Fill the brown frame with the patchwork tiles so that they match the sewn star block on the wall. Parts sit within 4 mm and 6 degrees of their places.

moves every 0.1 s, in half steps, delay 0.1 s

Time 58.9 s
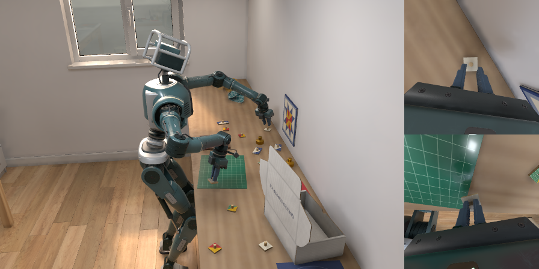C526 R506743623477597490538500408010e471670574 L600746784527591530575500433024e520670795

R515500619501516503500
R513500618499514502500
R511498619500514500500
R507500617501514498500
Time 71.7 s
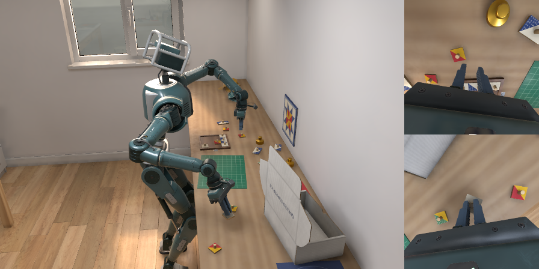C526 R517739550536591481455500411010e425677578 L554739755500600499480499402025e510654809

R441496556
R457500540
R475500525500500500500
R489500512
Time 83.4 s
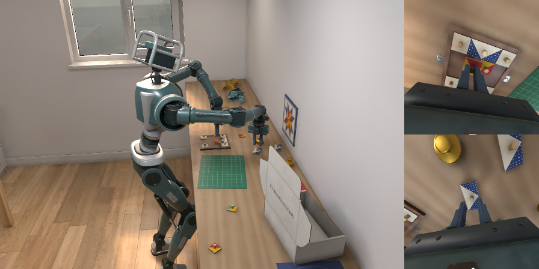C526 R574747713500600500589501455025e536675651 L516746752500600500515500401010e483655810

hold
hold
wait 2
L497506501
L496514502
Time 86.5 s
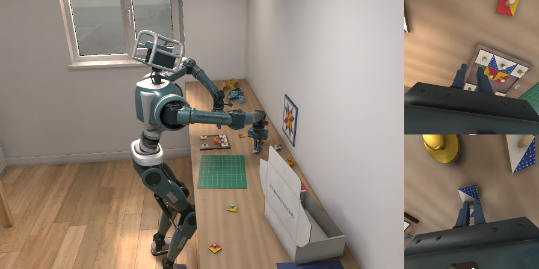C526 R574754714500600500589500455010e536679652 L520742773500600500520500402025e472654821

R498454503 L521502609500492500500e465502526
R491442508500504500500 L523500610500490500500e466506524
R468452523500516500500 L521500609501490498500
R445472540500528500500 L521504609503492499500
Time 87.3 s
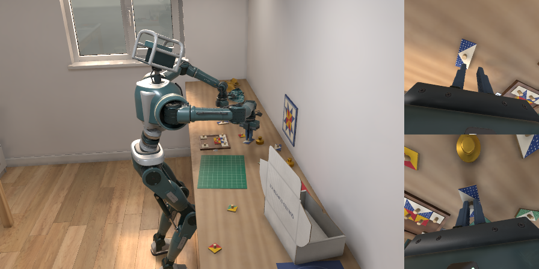C526 R560742724500600500577500436010e536671655 L528744816499600500531500405025e461658830

R421498558500538500500 L502510513500498500500
R422498557500538500500
R421498558500538500500
R421500558500538500500
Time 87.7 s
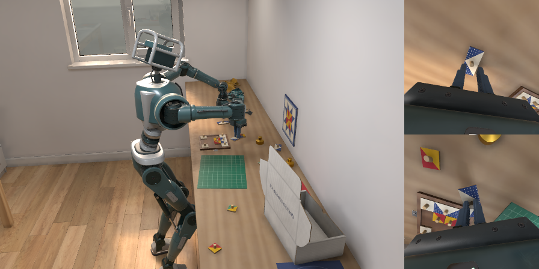C526 R544743736500600500557500418010e536671664 L529746820500600499532500405025e461660830

R421500558502538501500 L500500500
R423500558502538501500
R422500559502538501500
R423502558500538500500
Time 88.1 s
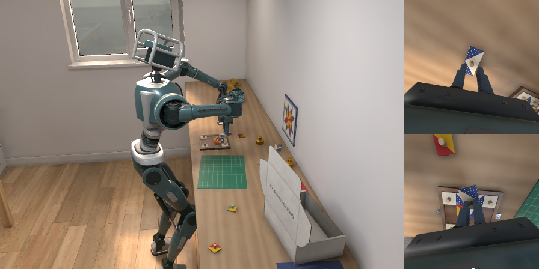C526 R527743748500600500533500406010e534672675 L529746820500600500532500405025e461660830

R431506553500534500500
R440512544500530500500e478506552
R461514528500520500500e483504538
R477514517500512500500
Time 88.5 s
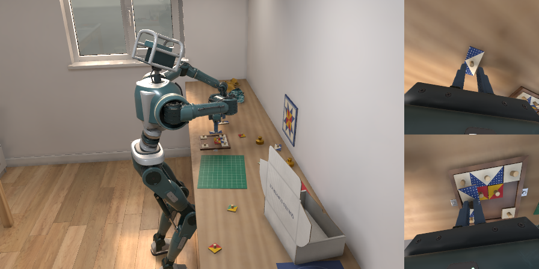C526 R513744759500600500509500400010e529673688 L529746820500600500532500405025e461660830

R492508507
hold
hold
hold
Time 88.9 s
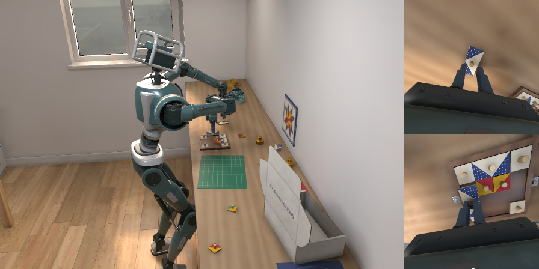C526 R510746762500600500504500400010e527674691 L529746820500600500532500405025e461661830

R500500500
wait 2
R500508500
R501516503
R501522503500502500500
R499524502
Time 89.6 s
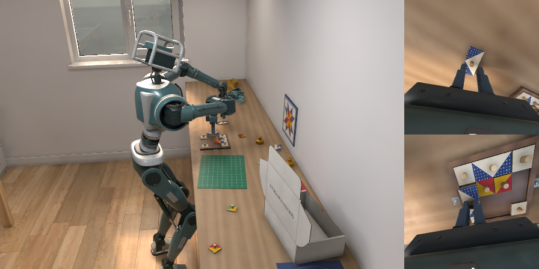C526 R510748762500600500504500400010e527675691 L529746820500600500532500405025e461661830

R500522500
R501518498
R500512500
R500508500
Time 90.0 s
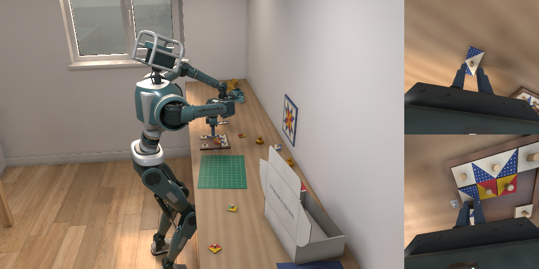C526 R510752762500600500503500400010e527678691 L529746820500600500532500405025e461661830

R502508501
hold
hold
R499496502
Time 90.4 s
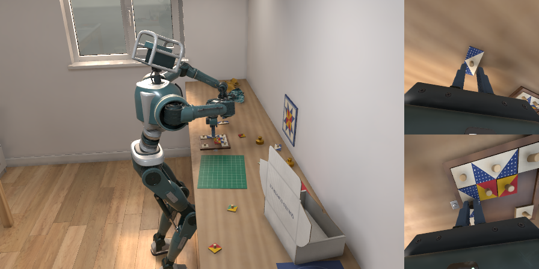C526 R510753762500600500503500400010e527678691 L529746820500600500532500405025e461661830

R499488502
R499482502
R500484500
R501490498
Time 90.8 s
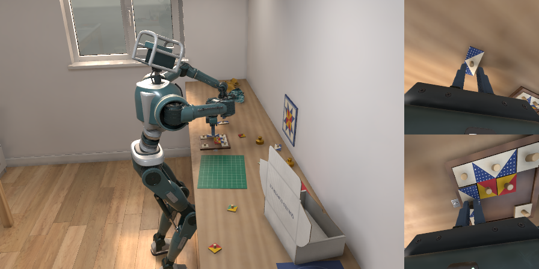C526 R510751762500600500503500400010e527677691 L529746820500600500532500405025e461661830

hold
hold
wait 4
R500506500
R500510500
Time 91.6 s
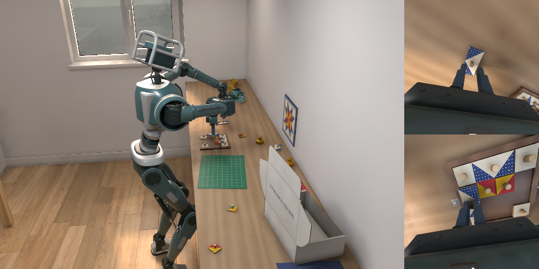C526 R510750762500600500503500400010e527676691 L529746820500600500532500405025e461661830

R500512500
R498512499
R498512499
R499510502
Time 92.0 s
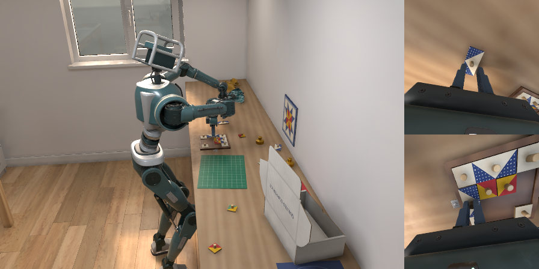C526 R510752762500600500503500400010e527678691 L529746820500600500532500405025e461661830

hold
hold
hold
R499502502
R499496502499502502500
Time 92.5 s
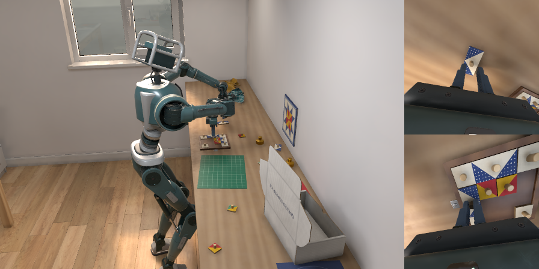C526 R510752762500600500503500400010e527678691 L529746820500600500532500405025e461661830

R499488502
R500484500
R501488498
hold
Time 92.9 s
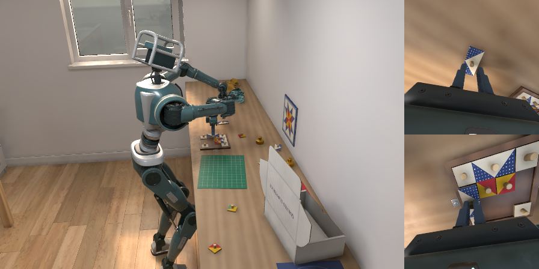C526 R510750762500600500502500400010e527677691 L529746820500600500532500405025e461661830

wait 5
R500504500
R500510500
R500512500
R500512500
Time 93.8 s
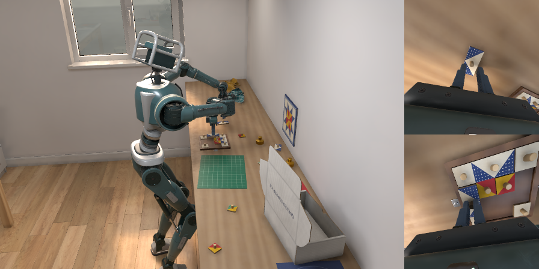C526 R510751762499600500502500400010e527677691 L529746820500600500532500405025e461661830

R500510500
R500510500
hold
hold
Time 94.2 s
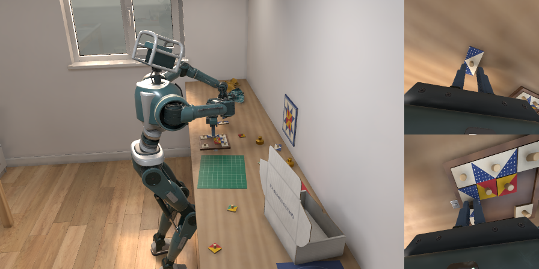C526 R510752762499600500502500400010e527678691 L529746820500600500532500405025e461661830

R499508502
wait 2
R499502502
R499494502
R499486502
R500482500
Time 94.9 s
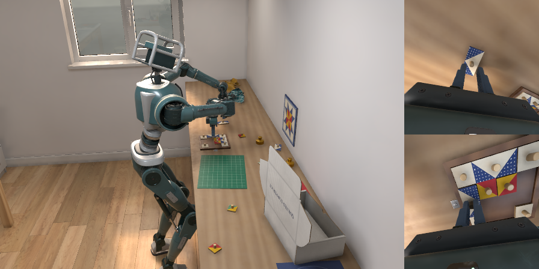C526 R510752762499600500502500400010e527678691 L529746820500600500532500405025e461661830

hold
hold
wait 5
R500502500
R500506500
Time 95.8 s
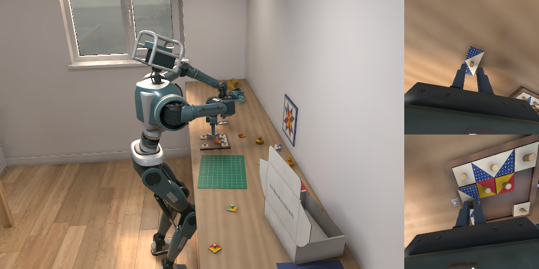C526 R510750762499600500502500400010e527677691 L529746820500600500532500405025e461661830

R500510500
R500510500
R499508497
R500506496
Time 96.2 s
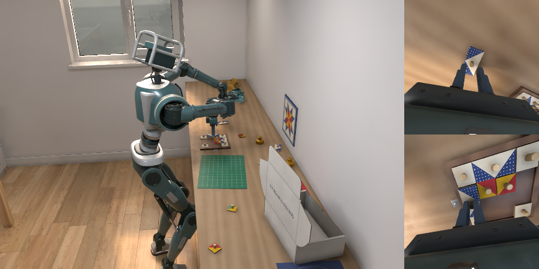C526 R510751762499600500502500400010e527677691 L529746820500600500532500405025e461661830

R501506498
R500506500
R500506500
R500504500
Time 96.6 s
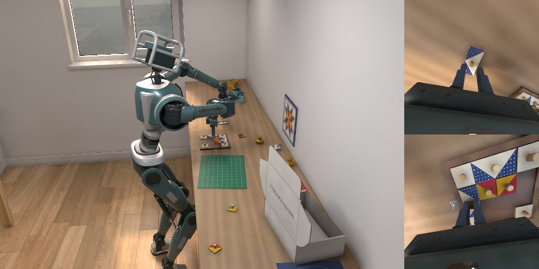C526 R510753762499600500502500400010e527678691 L529746820500600500532500405025e461661830

R501502503
R501502503
R501502503500498500500
hold
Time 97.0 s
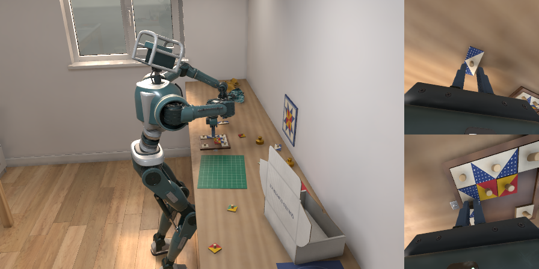C526 R510753762500600500502500400010e526678691 L529746820500600500532500405025e461661830

hold
R499502502500500500515 L500508500
L500516500
L499528502
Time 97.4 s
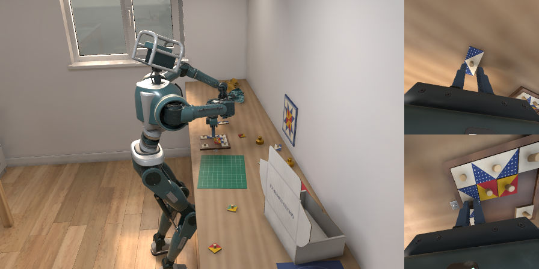C526 R510753762500600500503500400014e526678692 L529747820500600500532500405025e461661830

R500498500 L499534502503500499500
R500488500 L500532500
R501474498 L500522500500500500475
R501454489 L500512500
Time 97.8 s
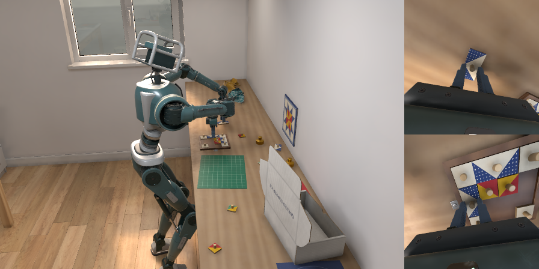C526 R510753762500600500503500400025e526678692 L529753820500600501532501405025e462664829

R503442474500498500500
R506454441500494500500
R508478408499492502500
R510492389499490502500
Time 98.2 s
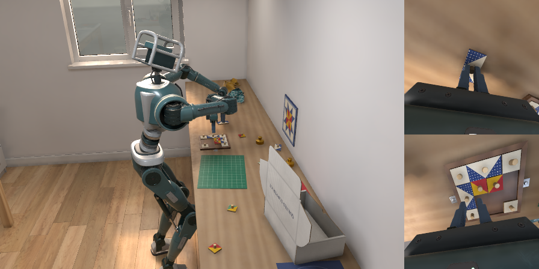C526 R511743756500600500505500400025e530672685 L529754820500600500532500405011e463665829

R512496382499488502500 L500498500
R513496381499486502500 L500488500
R514498379498486503500 L500476500
R511498380498486503500e503486382 L500456496e498492503
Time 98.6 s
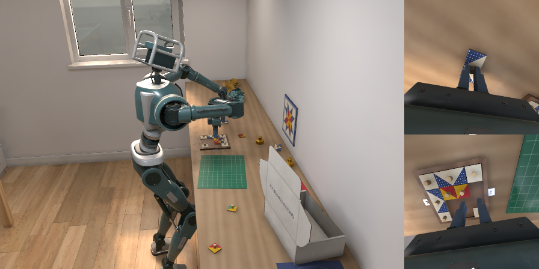C526 R513741733499600500513500401025e536669663 L529754820500600500532500405011e462664829

R510500381498486503500e494486381 L496444486e489468503
R510500381499486502500e482490377 L491452458500502500500
R510500381499486502500e472492376 L485472425500504500500
R508502380498486503500e459494373 L480492401500506500500
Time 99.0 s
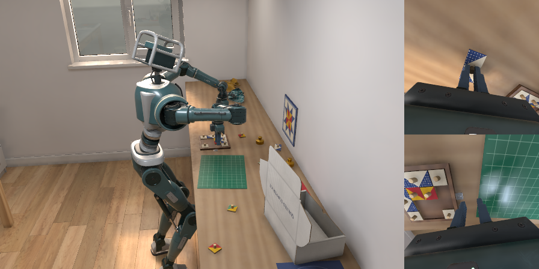C526 R515741708497600500523500403025e535667638 L528744816500600500532500405011e460659830

R507500382498486503500e447492378 L480496394500506500500
R505502381499486502500 L477500390500506500500
R504500383498488499500 L479500391500506500500
R501502381497490501500 L479502391497506501500
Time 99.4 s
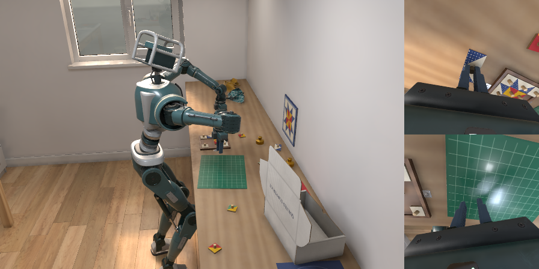C526 R517741683496600499532501405025e524666612 L524743795500600501528501404011e464655827

R500500383497490501500 L479500391497506501500
R498500382499488502500 L478500393
R497502381500488500500 L478500393500504500500e550490453
R495502380500490500500 L477500390500506500500e551486446
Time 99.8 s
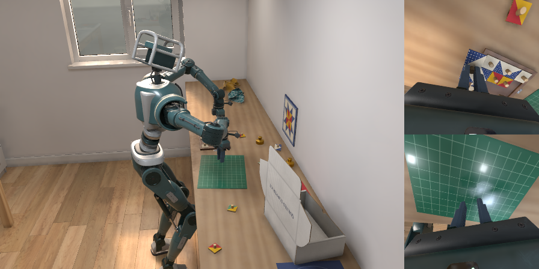C526 R517741659496600498540500408025e501668589 L520743773500600500524500403011e472654821

R493502383498492499500 L478500393500506500500
R493500383497492501500 L480500394500506500500
R489500381497490501500e367518479 L480504394499506502500
R488500380500490500500e375516493 L482508402500506500500
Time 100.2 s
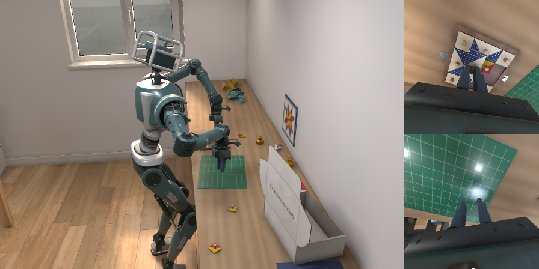C526 R515741635496600498545500411025e472673578 L515743750500600501520501402011e483653808

R487500382500490500500e384516501 L484512419498504499500
R485500381498490499500 L491514447498502499500
R483500384498490499500 L495516472
R484500383498490499500e433496513 L498510487
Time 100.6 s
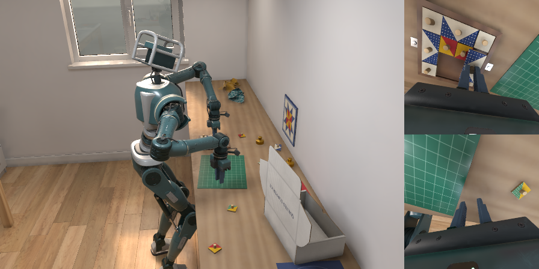C526 R512741610496600498551500414025e448676578 L512745734500600501517501401011e491654796

R483500384500490500500e449500513
R483500384500490500500e459502511
R483500384500490500500e470498508
R484502383499488497500e483502506
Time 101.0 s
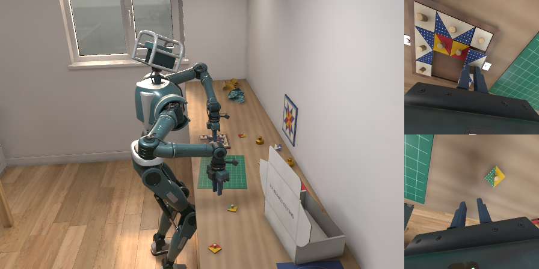C526 R508741586497600498557501418025e436675580 L511747732500600500517500401011e492655795

R484502383499488497500e492498502
R486502384500488500500e503500499
R487500385500488500500e516504495
R488502383500488500500e525502493
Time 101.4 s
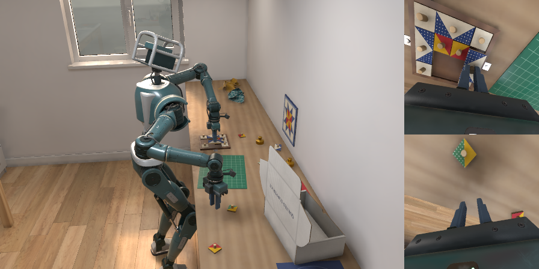C526 R504742561498600499563500423025e434675581 L511746732500600500517500401011e492656795

R489504381501488498500e535504490
R493504383501488498500e548504488
R495504384499488497500e561504486
R496506394498490499500e572504486
